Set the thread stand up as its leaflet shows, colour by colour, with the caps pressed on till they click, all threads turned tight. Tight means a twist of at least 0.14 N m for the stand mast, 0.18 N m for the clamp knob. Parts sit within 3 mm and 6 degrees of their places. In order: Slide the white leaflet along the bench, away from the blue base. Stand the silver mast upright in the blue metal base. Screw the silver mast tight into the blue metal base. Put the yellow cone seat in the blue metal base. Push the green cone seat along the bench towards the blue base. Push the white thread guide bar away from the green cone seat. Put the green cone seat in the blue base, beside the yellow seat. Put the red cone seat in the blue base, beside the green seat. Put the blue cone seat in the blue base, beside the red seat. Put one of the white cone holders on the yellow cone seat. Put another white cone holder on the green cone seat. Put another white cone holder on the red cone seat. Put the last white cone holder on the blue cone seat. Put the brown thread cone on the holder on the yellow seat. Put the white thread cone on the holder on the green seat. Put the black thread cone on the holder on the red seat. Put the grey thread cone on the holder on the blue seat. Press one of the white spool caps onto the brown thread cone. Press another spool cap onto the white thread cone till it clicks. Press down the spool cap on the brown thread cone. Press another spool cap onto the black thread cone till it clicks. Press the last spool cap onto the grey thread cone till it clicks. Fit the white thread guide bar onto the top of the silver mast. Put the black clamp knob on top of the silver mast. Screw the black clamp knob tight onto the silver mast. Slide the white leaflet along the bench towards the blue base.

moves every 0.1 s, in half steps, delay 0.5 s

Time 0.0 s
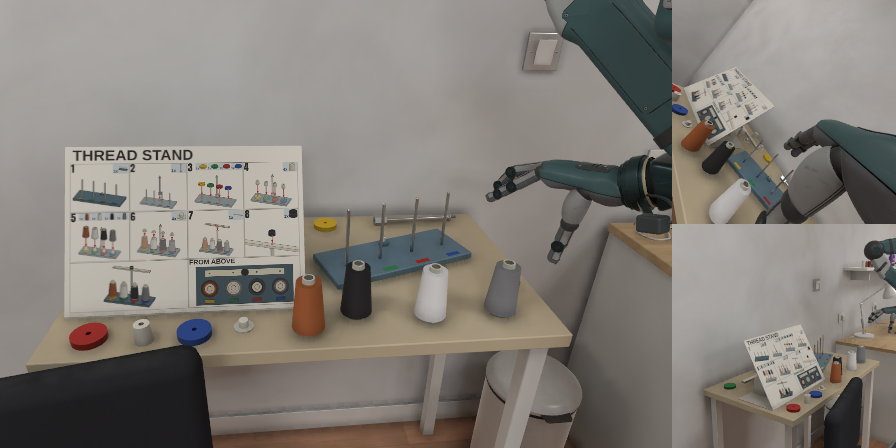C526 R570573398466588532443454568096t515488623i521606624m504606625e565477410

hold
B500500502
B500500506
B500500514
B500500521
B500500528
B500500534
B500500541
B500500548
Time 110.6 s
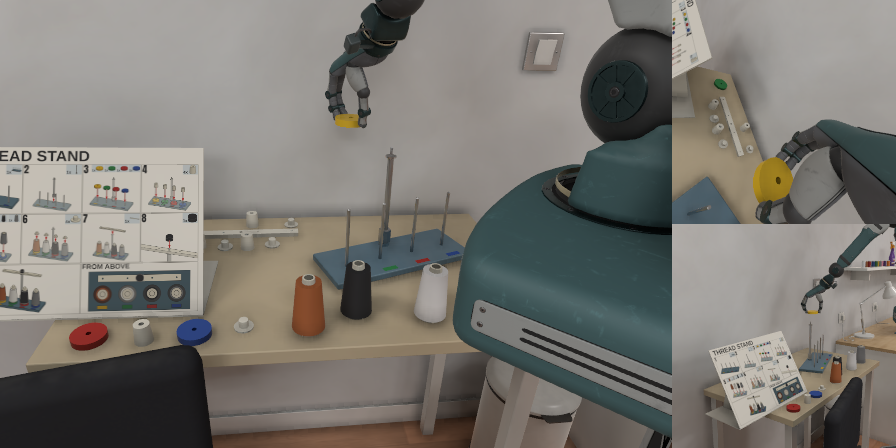C526 R511549461508599507442500581051t515512624i524577625m506577625e558438377

hold
R500506500e500506500
R500516500e500516500
R500530500e500530500
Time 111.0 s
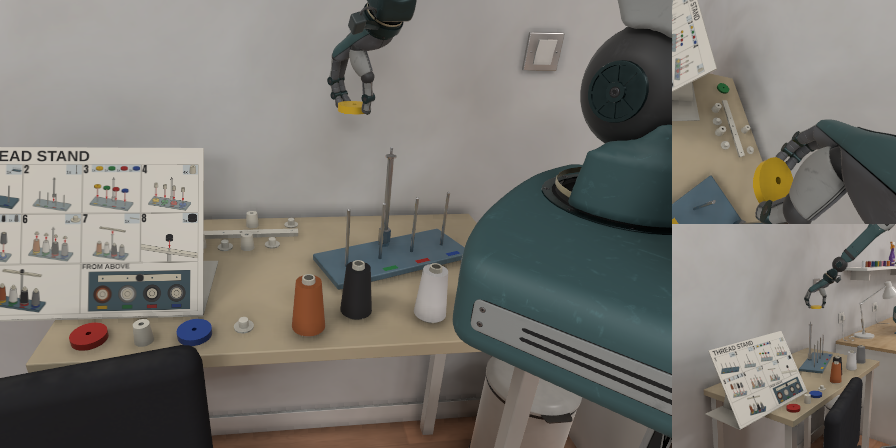C526 R511545459508599506441500581051t515512624i524577625m506577625e559437375

R500540500e500540500
R500550500e499546504
R500556500e496546507
R500550500e499544504
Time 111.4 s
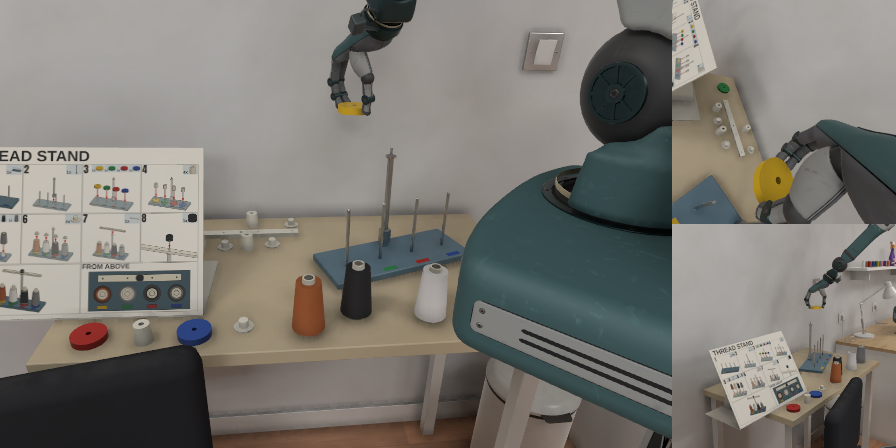C526 R511547459508599506441500581051t515512624i524577625m506577625e559438375

R500546500e500544500
R500542500e501544498
R500544500e500544500
R500540500e501542498
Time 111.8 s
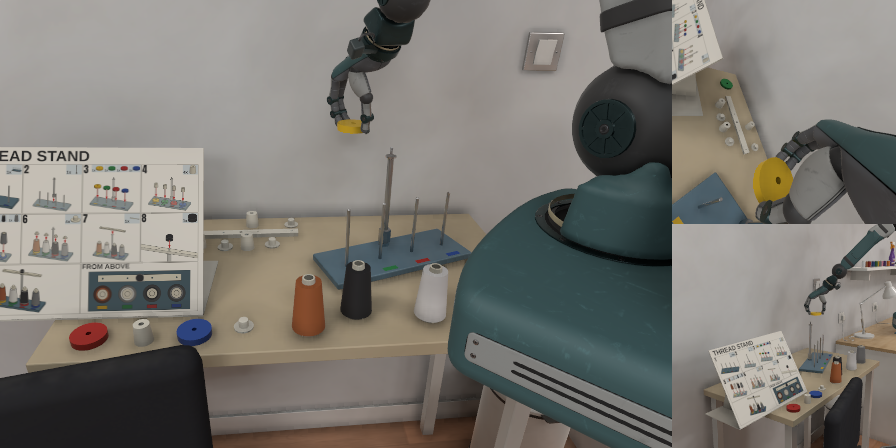C526 R511557459508599506441500581051t515512624i524577625m506577625e558447376

R500542500e500542500
R500540500e501542498
R500542500e501544498
R500544500e501544498
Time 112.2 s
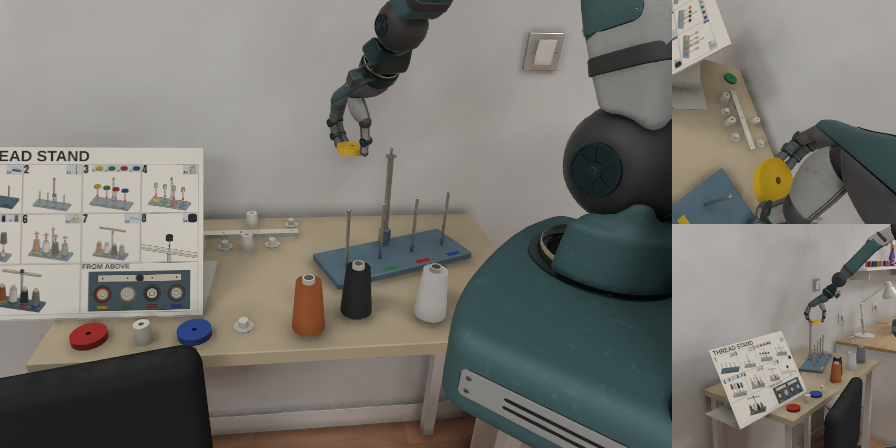C526 R511566459508599506441500581051t515512624i524577625m506577625e558456376

R500546500e500544500
R500544500e500544500
R500542500e500544500
R500540500e501544498
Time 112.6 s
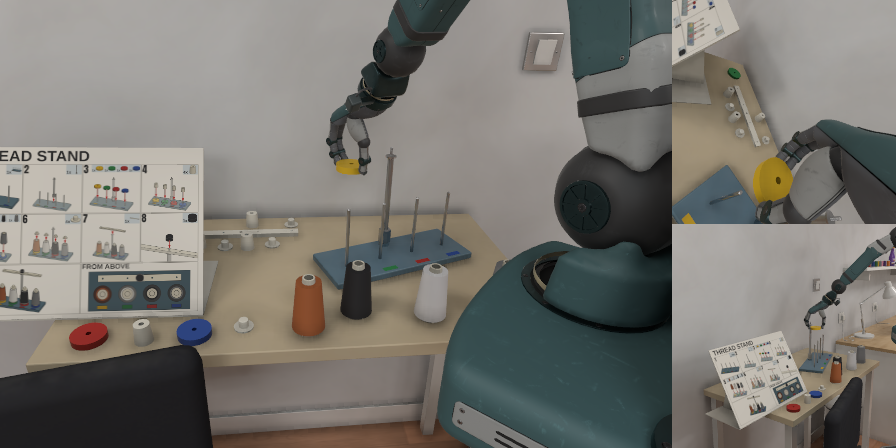C526 R511575459508599506441500581051t515512624i524577625m506577625e558465376

R500538500e501544496
R500530500e504540493
R500518500e504526495
hold
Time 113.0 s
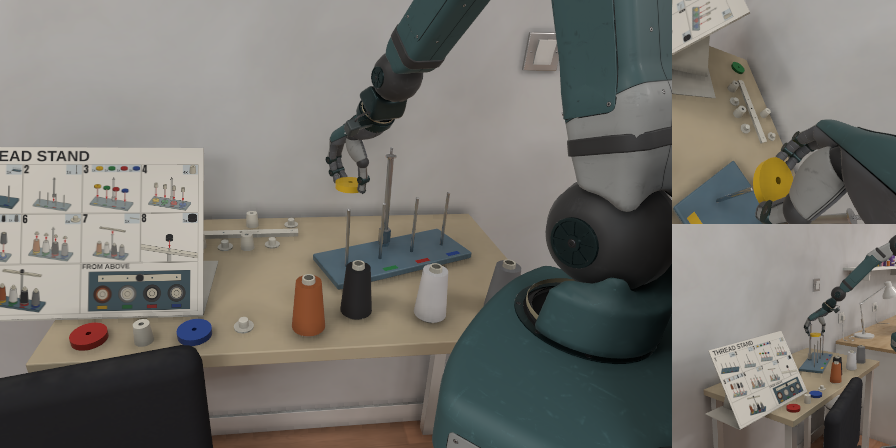C526 R511584459508599506441500581051t515512624i524577625m506577625e558474376

hold
hold
hold
R500510500502500501500t499508500m500494499
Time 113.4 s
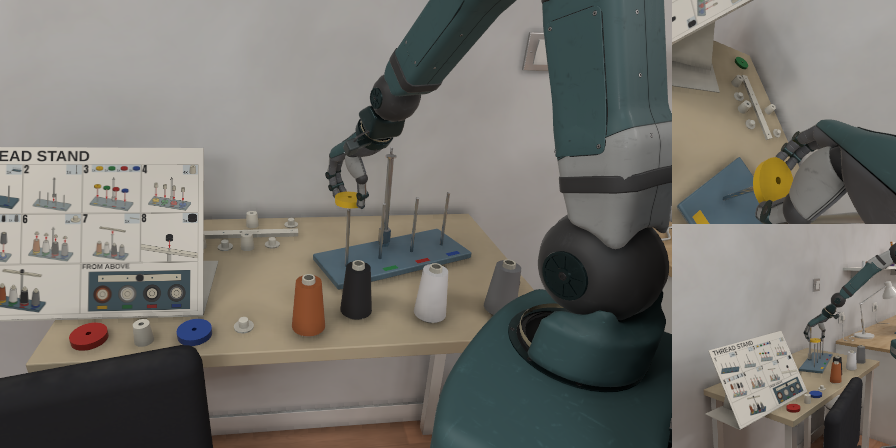C526 R511590459508599506441500581051t515512624i524577625m506577625e559482375

R499518502
R499524502
R499526502
R500534500499506504500
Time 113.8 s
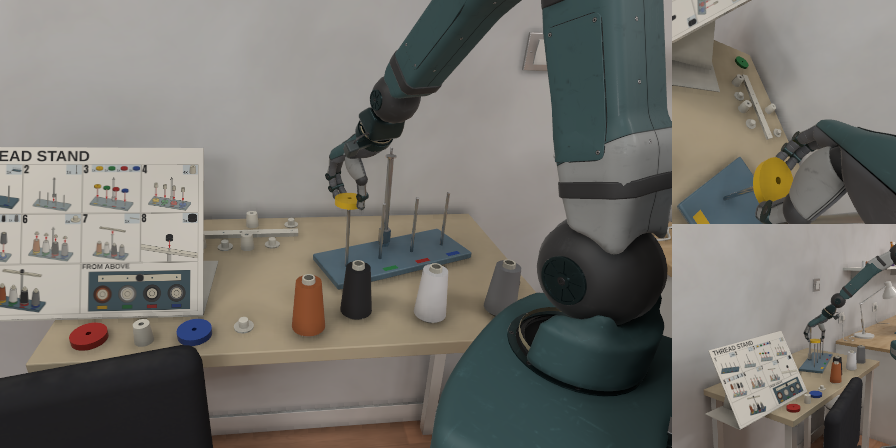C526 R511590459508599506441500581051t515512624i524577625m506577625e559482375

R502542501495514509500
R503544503491526516500
R505540504487536521500
R506536502486542525500
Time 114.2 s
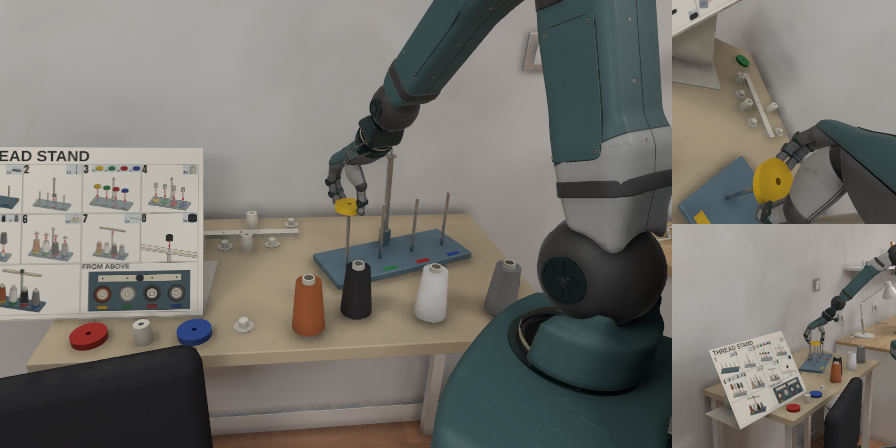C526 R511594459508599507441499581051t514511624i524577625m506577625e558483377

R508536502488544528500
R508538500491542531500
R507540498493540529500t501509500m500495499
R507550498495532524500
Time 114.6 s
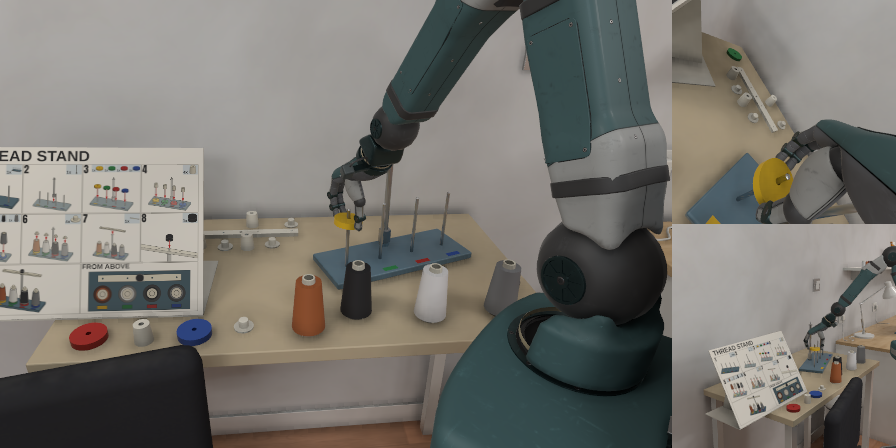C526 R511603459498600500456499590051t514511624i524577625m506577625e555485383

R504558499497522518500
R502562499
R501558498
R501544498500500500500
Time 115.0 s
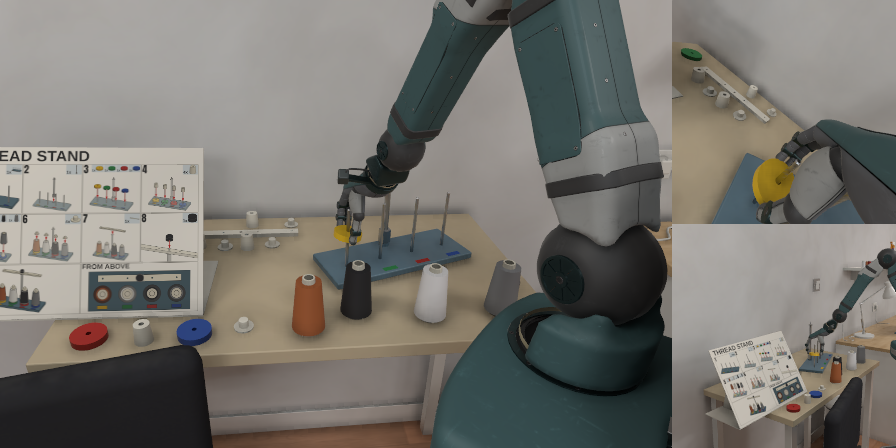C526 R512610459477597497484500599051t514511625i524577625m506577625e554488388

R500530500
R500516500
hold
R499504498500500500500
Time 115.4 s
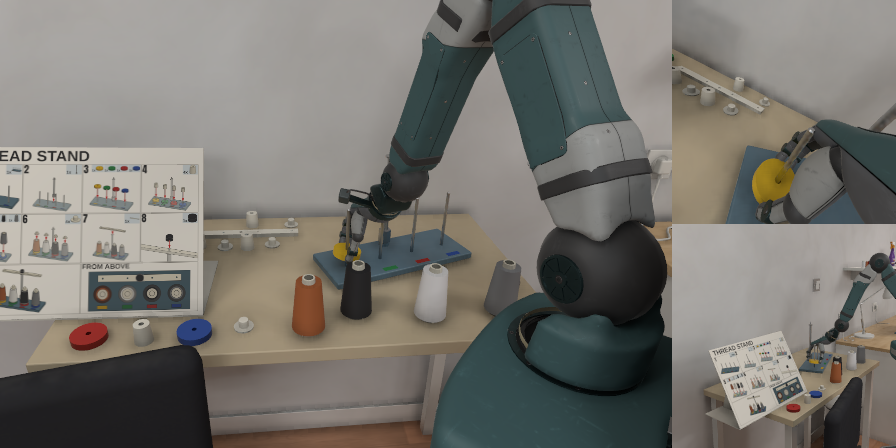C526 R512621459469595498494500600051t515512625i524577625m506577625e550493397

hold
Rt500507500i500497500m500497500
Rt500502500i500499500m500499500
Rt500499500i500501500m500501500
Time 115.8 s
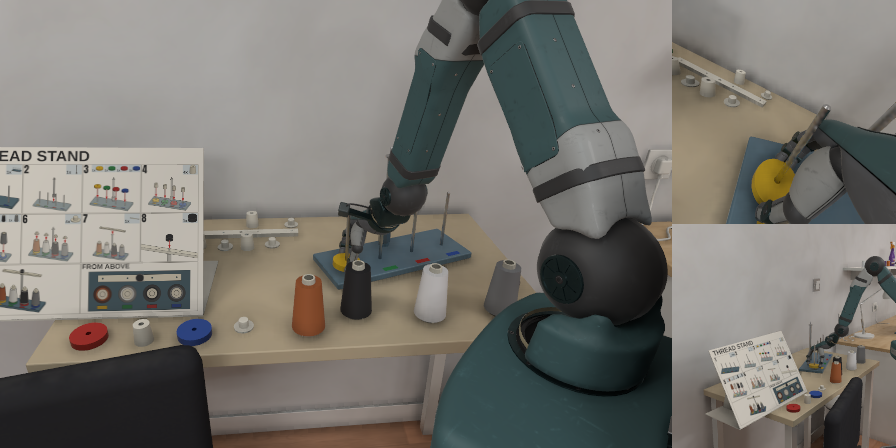C526 R512625460469595499495500600051t515511625i524577625m506577625e549496400

Rt500497500i500503500m500503500
Rt500495500i500505500m500505500
Ri500508500m500509501
Rt500499500i500506500m500511502
Rt500501500m499511502
